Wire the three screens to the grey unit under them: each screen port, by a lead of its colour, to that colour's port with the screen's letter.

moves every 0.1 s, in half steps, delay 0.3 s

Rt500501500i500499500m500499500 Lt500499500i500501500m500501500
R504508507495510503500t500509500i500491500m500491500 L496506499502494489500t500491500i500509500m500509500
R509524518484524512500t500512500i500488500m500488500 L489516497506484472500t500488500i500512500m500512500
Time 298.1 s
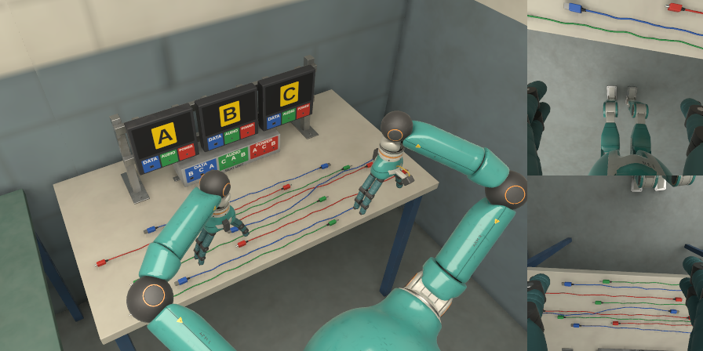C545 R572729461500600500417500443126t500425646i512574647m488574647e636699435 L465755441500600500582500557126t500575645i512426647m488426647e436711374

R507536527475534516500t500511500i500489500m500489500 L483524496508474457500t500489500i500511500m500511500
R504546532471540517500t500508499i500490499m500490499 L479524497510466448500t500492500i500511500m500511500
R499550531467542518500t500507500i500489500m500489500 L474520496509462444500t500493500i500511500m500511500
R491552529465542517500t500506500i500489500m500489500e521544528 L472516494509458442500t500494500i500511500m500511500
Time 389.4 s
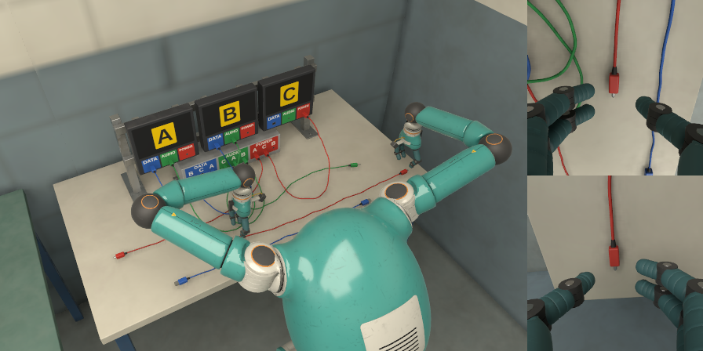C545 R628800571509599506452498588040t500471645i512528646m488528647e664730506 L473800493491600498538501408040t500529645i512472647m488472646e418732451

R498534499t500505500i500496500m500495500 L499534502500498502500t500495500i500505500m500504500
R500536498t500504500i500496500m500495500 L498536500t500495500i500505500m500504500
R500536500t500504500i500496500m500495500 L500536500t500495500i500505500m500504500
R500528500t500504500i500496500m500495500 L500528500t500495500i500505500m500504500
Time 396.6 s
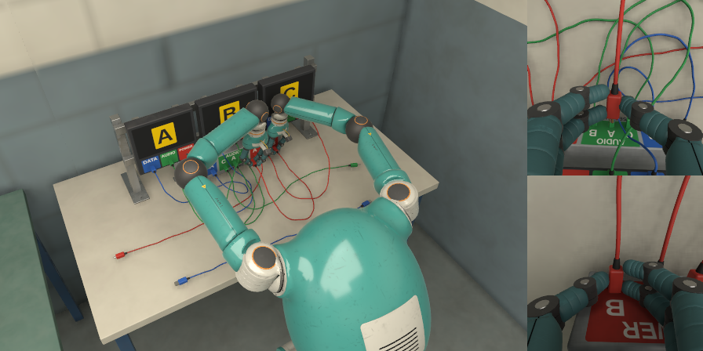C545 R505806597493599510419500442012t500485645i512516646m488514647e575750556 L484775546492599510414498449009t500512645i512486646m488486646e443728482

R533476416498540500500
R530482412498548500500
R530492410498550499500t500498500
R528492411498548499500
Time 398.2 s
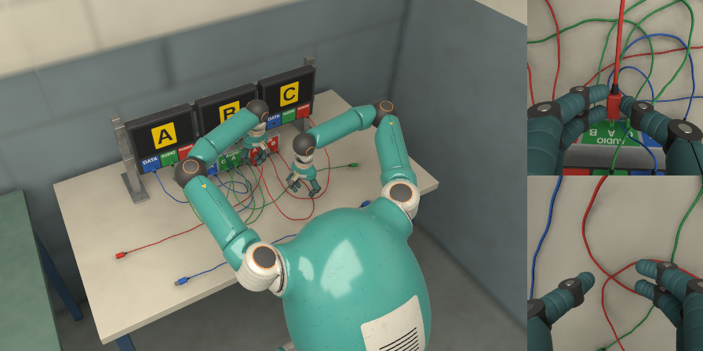C545 R528795525505599511420497560040t500471645i512528646m488527647e592734555 L484775545492599510414498449009t500512645i512486646m488486646e443728482

R518498438498538500500
R515498453500528500500 L500500500
R508500475500516500500
hold
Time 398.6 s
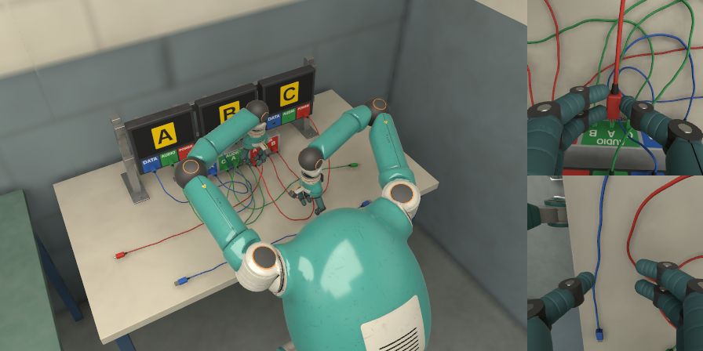C545 R534794507508599508446498584040t500471645i512528646m488527647e585730554 L484775545492599510414498449009t500512645i512486646m488486646e443728482

R500500500
hold
hold
B500497500
B501493500
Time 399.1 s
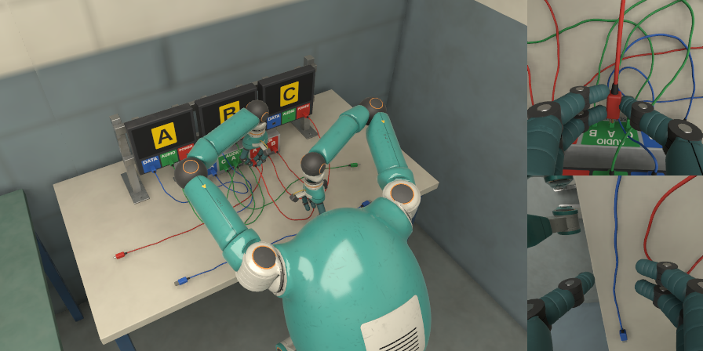C545 R535794502509599507455498589040t500471645i512528646m488527647e582729553 L484775545492599510414498449009t500512645i512486646m488486646e443728482

B501488500
B501483500
B501478500
B501474500
B501471500
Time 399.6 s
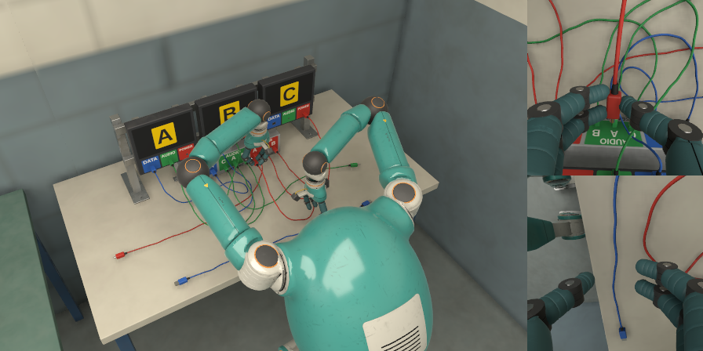C545 R537794504509599507455498589040t500471645i512528646m488527647e584729554 L487775547493599510414499449009t500512645i512486646m488486646e445728483

B502468500
B502466500
B502465500
B502464500
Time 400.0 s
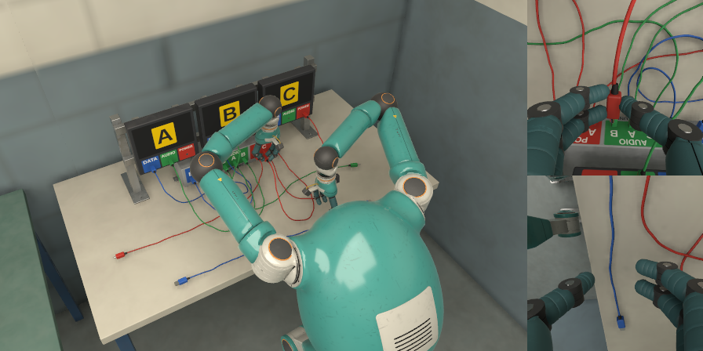C545 R547794510509599507455498589040t500471645i512528646m488527647e593729560 L496775553492599510414498449009t500512645i512486646m488486646e455728489

B502464500
B502464500
B502466500
B502468500
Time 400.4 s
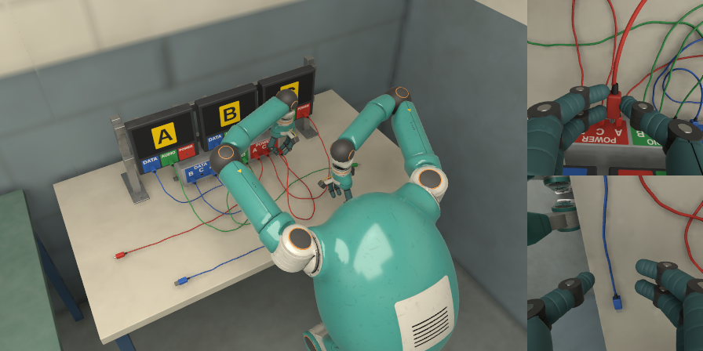C545 R560794518509599507455498589040t500471645i512528646m488527647e607729568 L509775561492599510414498449009t500512645i512486646m488486646e468728497

B501471500
B501474500
B501477500
B501482500
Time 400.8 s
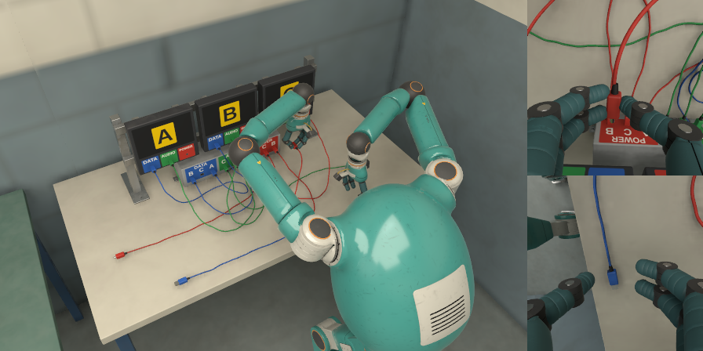C545 R574794526509599507455498589040t500471645i512528646m488527647e620729576 L523775569492599510414498449009t500512645i512486646m488486646e481728505

B501487500
B501492500
B500496500
hold
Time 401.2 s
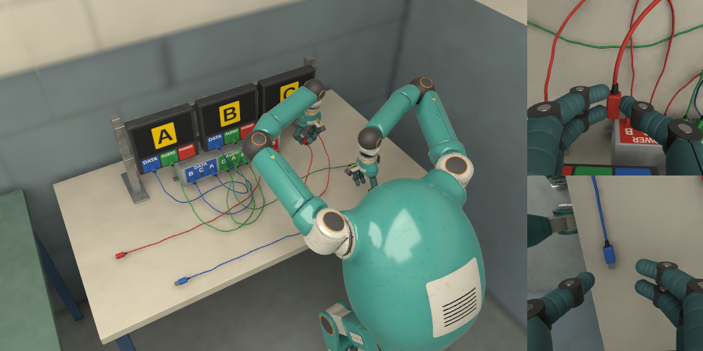C545 R582794531509599507455498589040t500471645i512528646m488527647e629729581 L532775574492599510414498449009t500512645i512486646m488486646e490728510

hold
hold
hold
hold
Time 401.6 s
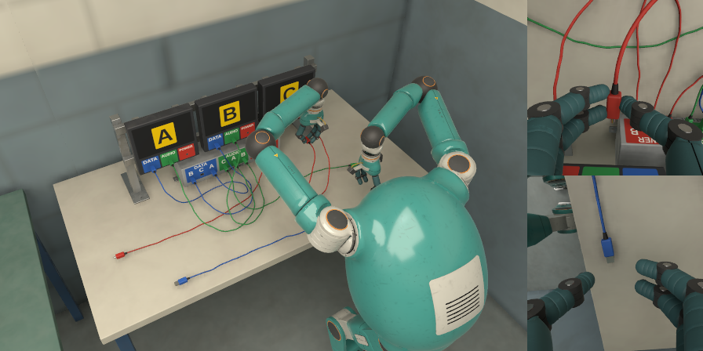C545 R584794532509599507455498589040t500471645i512528646m488527647e631729582 L533775575492599510414498449009t500512645i512486646m488486646e492728512

hold
hold
L472500488
L442498473
L414496461500502498500
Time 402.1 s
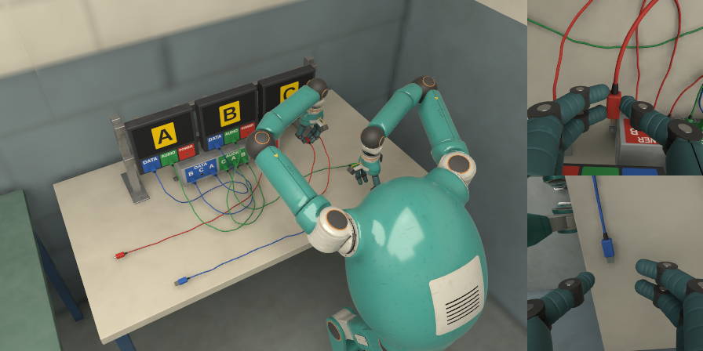C545 R584794532509599507455498589040t500471645i512528646m488527647e630729582 L533775575492599510414498449009t500512645i512486646m488486646e492728512

L397496455
L386498464e439504426
L382500481500502500500e454504439
L388500513e476510469
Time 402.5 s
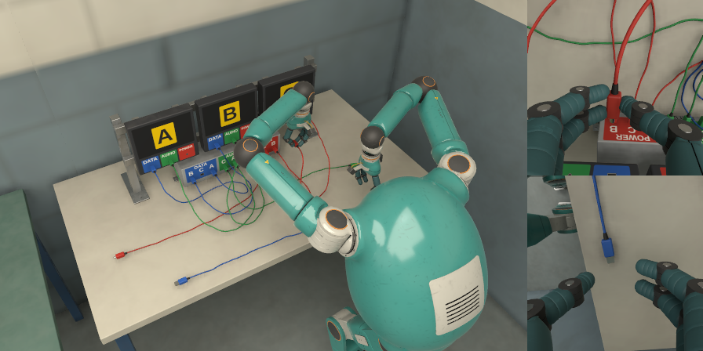C545 R584794532509599507455498589040t500471645i512528646m488527647e630729582 L519774569493599510414499450009t500512645i512486646m488486646e483729504

L400504539500502498500e497514503
L429506546i500514494m500511496e509512518
L457504541t500485494i500516493m500513495e516502525
L479502526t500483492i500517492m500514494e512500516
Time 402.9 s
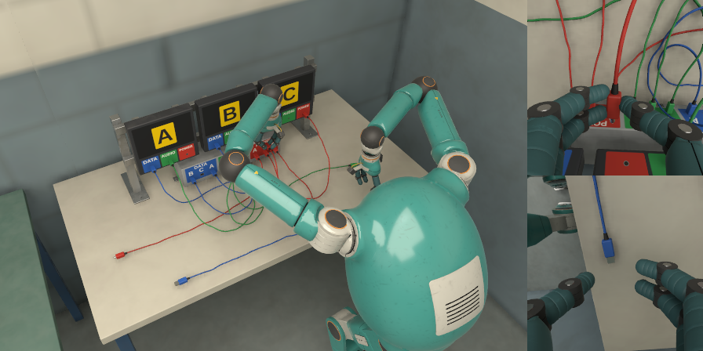C545 R584794532509599507455498589040t500471645i512528646m488527647e630729582 L494774568494599510413500450009t500512645i512486646m488486646e473731492

Lt500488495i500513494m500510496e503504505
hold
L500500500
hold
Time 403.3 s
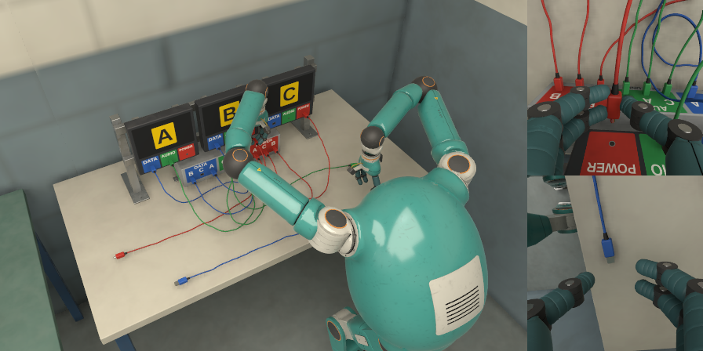C545 R584794532509599507455498589040t500471645i512528646m488527647e630729583 L485775575495599510413500451009t500512645i512487646m488486646e476732497

L499500502
L494498510500498502500
L490498519500496502500
L488500526
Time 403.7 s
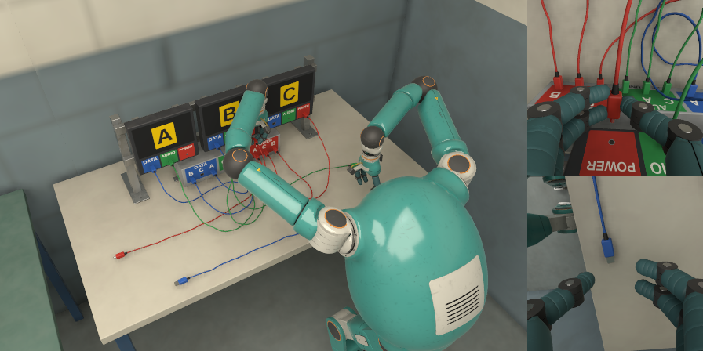C545 R584794532509599507455498589040t500471645i512528646m488527647e630729582 L485775575494599510413500451009t500512645i512487646m488486646e476733497

L486500526
L489500521
L492500516
L493500514
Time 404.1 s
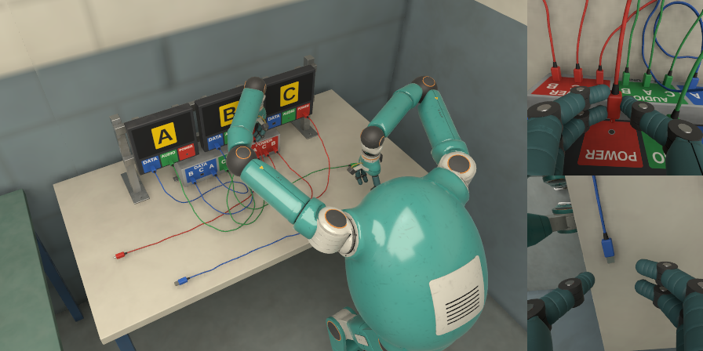C545 R584794532509599507455498589040t500471645i512528646m488527647e630729582 L483775579494599510414500449009t500512645i512487646m488486646e478733500

L493500512
hold
Lt500485493i500514494m500511496
Lt500483492i500515493m500512495
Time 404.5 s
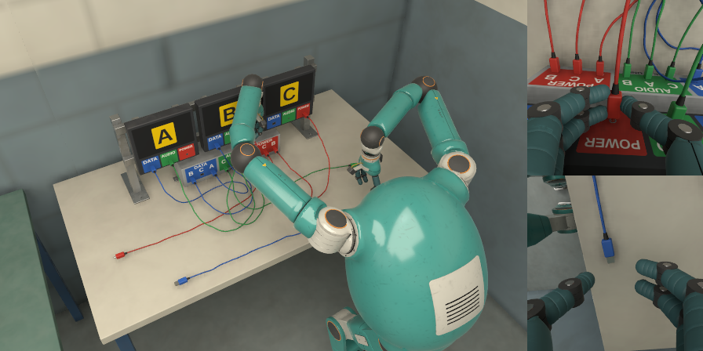C545 R584794532509599507455498589040t500471645i512528646m488527647e630729582 L481775583494599510414499449009t500512645i512487646m488486646e481733504

Lt500481491i500517493m500514495
L497500505t500476487i500520490m500517492
L494502508t500469480i500527486m500524488
L491502513t500468479i500528485m500525487
L490502517t500468479
L488504519t500468480
L488504519
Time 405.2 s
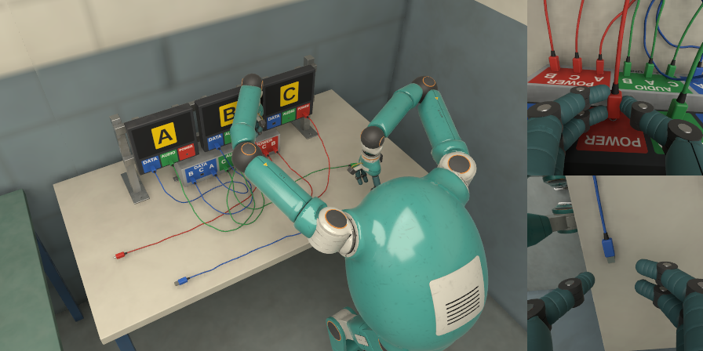C545 R584794532509599507455498589040t500471645i512528646m488527647e630729582 L481775583494599510414499450008t500512645i512487646m488487645e482733505

L487506522t500467478i500527486
hold
L486506520504496501500
hold
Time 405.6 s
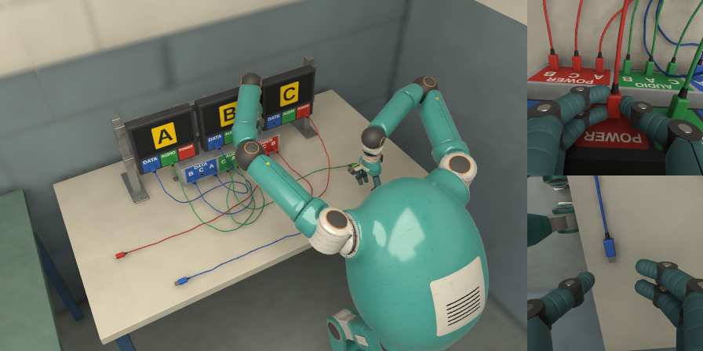C545 R584794532509599507455498589040t500471645i512528646m488527647e630729582 L480775584494599509413499450007t500511645i512487646m488487645e484734507

hold
R497510505500498500500 L491504514t500476486i500520491m500518492
R497520505498494500500 L496500507t500492497i500506498m500506498
R495526505498492499500 L499500504t500501500i500499500m500499500
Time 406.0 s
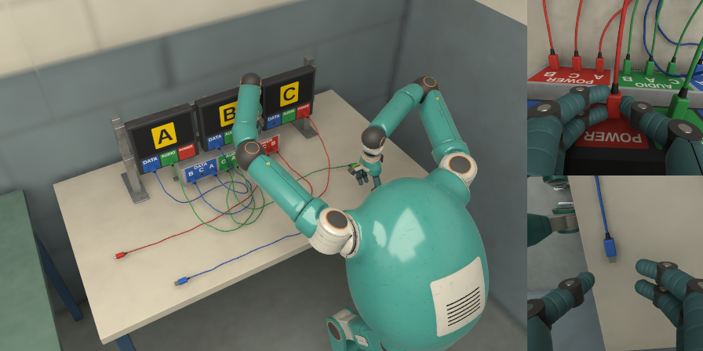C545 R584794531509599507455497589040t500471645i512528646m488527647e630729582 L480775584494599509413499450007t500511644i512487646m488487645e484734507

R497528503500492500500 L500496500t500502500i500498500m500498500
R500528500500492500500 L504482491t500503500i500497500m500496500
R503526497498494500500 L512468474t500504500i500496500m500495500e486476477
R505520497500494500500 L525474441500490500500t500514500i500488500m500487500
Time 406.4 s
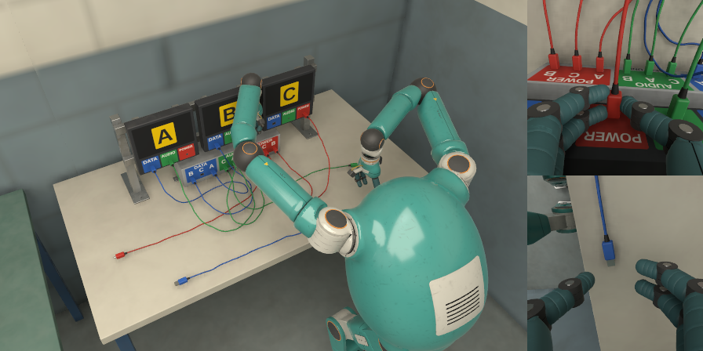C545 R584797532509599507452498587040t500471645i512528646m488527647e630731583 L480775584494599510413499450010t500513645i512486646m488486646e482734506

R505514497500494500500 L531492408500480500500m500490500
R501508498500496500500 L527504389500472498500
R500502500 L517510383500466498500i500496500m500497500e447496402
L494514382500464498500t500502500e455496400
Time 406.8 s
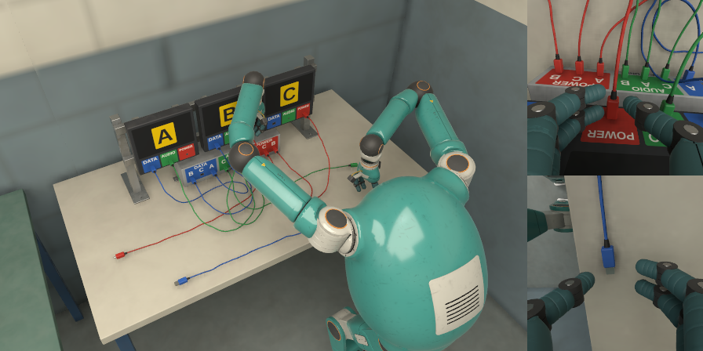C545 R584803532508599507447498585040t500471645i512528646m488527647e628735584 L483770578493599510415499447021t500519645i512481646m488480646e478730499

L472520383500464498500m500499501e462498392
L455526390500464498500
L444528394498464499500
L441526399498464499500
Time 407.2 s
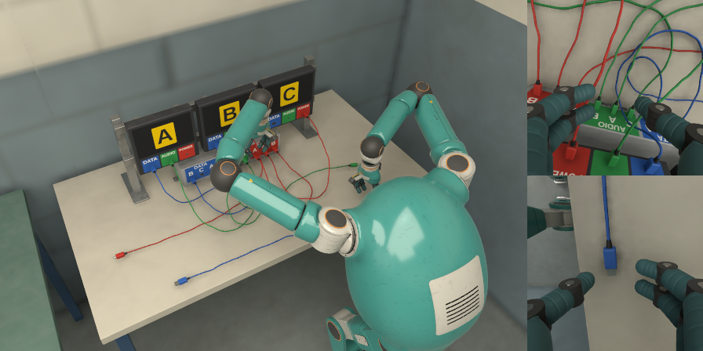C545 R585804532508599507445498584040t500471645i512528646m488527647e628735584 L486772553491599509430500428039t500528645i512473646m488473646e466729478

L441526399500464498500
L441526399500464500500
L441526399498464500500
L441526399498464499500
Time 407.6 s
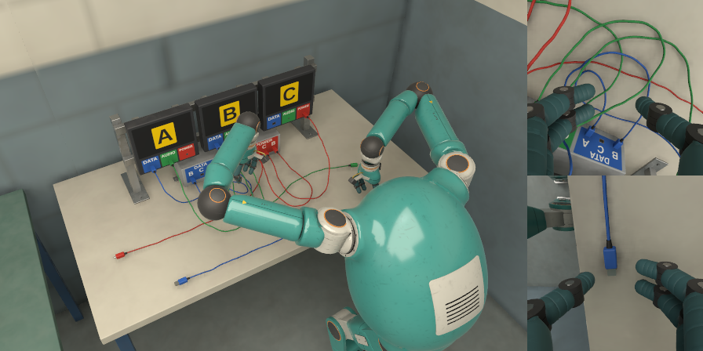C545 R585804532508599507445498584040t500471645i512528646m488527647e628735584 L474778529490599507452501412040t500529645i512473646m488472647e461731454

L441526399500464498500
L441526399500466500500
L440528397500466500500
L441526399500464500500e539502425
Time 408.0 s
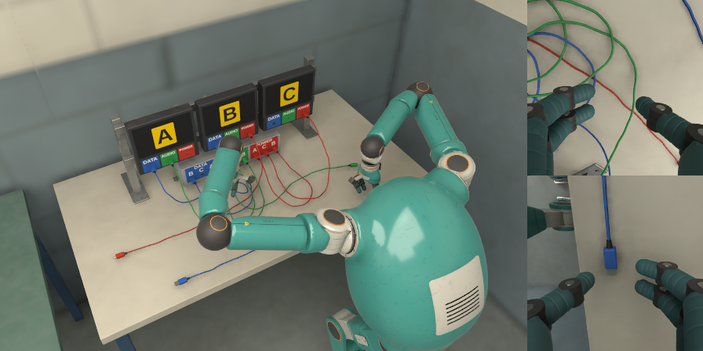C545 R585804532508599507445498584040t500471645i512528646m488527647e628735584 L461784506489599503478501402040t500529645i512473646m488472647e464732430

L439526400500464500500
L439526402500464500500
L441528401498464500500
L444532406498466500500
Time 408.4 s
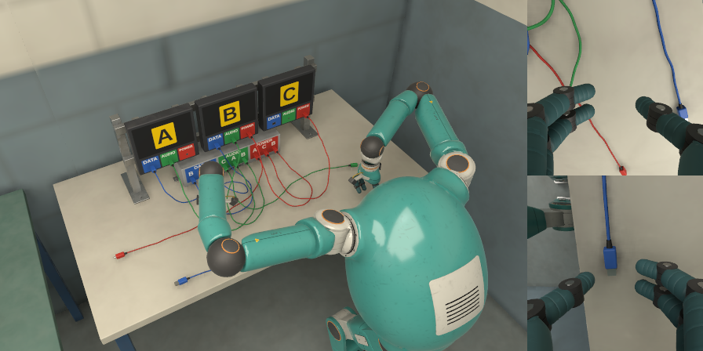C545 R585804532508599507445498584040t500471645i512528646m488527647e628735584 L448790484489599501505501400040t500529645i512473646m488472647e472731411

L451538415500468500500e524502472
L464538437500474500500
L476536461500480500500
L489522482
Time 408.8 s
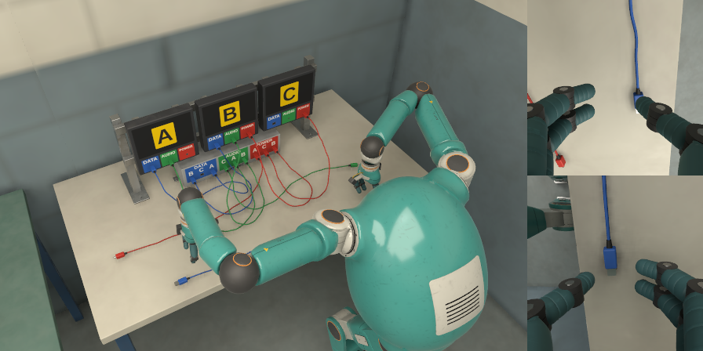C545 R585804532508599507445498584040t500471645i512528646m488527647e628735584 L435796462489599498532501405040t500529645i512473646m488472647e480730400

L497506497
hold
hold
hold
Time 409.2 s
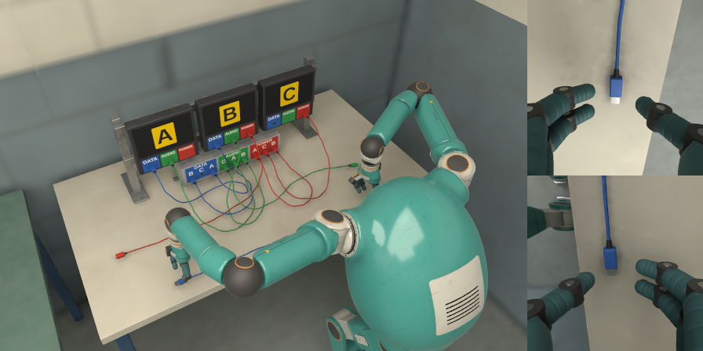C545 R585804532508599507445498584040t500471645i512528646m488527647e628735584 L429804452490599496546501411040t500529645i512473646m488472647e482730398

R499518494t500504500i500497501m500495500 L500518502500498500500t500497501i500503501m500505500
R496534491500498500500t500505500i500496501 L500534500t500496501i500504501
R496538491t500505500i500496500m500494500 L500538500t500496500i500504500m500506500
R497534495t500505500i500494500m500494500 L500534500t500494500i500506500m500506500
R499526496t500505500i500494500m500494500 L502526500t500494500i500506500m500506500
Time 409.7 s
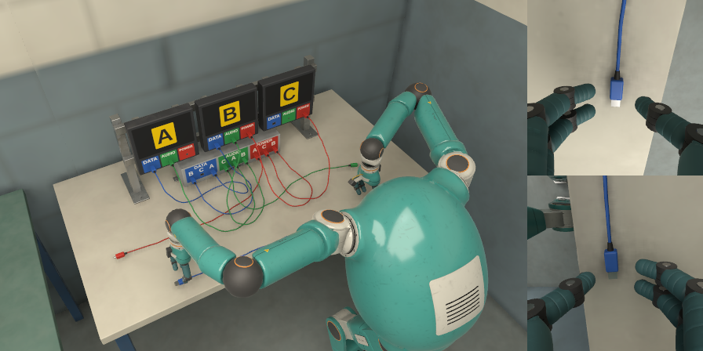C545 R585806531508599507445498584036t500473645i512527647m488526647e628736584 L429806452490599496547501412037t500528646i512474647m488474647e482730399

R500518498t500505500i500495500m500494500 L500516500500498502500t500495500i500505500m500506500
R500508500t500505500i500494500m500494500 L500508500t500495500i500506500m500506500
Rt500505500i500495500m500494500 L500504500500500500500t500494500i500505500m500506500
Rt500505500i500495500m500494500 Li500505500m500506500
